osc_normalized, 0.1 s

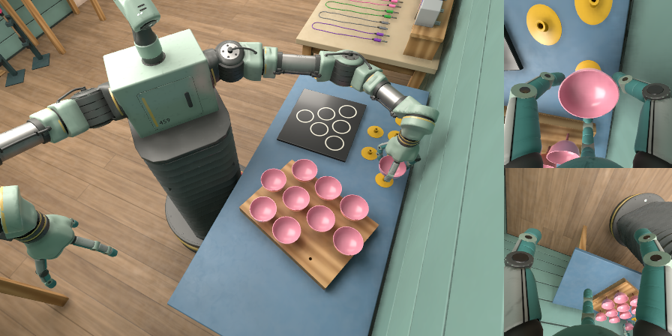R 436 -329 289, 0 0 -100, -57 82 0, 142, tips 0 -82 147, 71 41 147, -71 41 147. L 477 595 85, 1 0 -100, 37 93 0, 79, tips 0 49 146, 41 -23 146, -40 -23 147. Base. Camera 808 15 952, -52 15 -84, 39 92 -8

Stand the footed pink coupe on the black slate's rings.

[0.000, 0.000, 0.000, 0.000, 0.000, 0.000, -1.00, 0.000, 0.000, 0.000, 0.000, 0.000, 0.000, 0.000, 0.000, 0.000, 0.000, 0.003, 0.001, 0.000, 0.000, 0.000, -0.32, 0.000, 0.000, 0.000, 0.000, 0.000, 0.000, 0.000, 0.000, 0.000, 0.000, 0.000, 0.000]
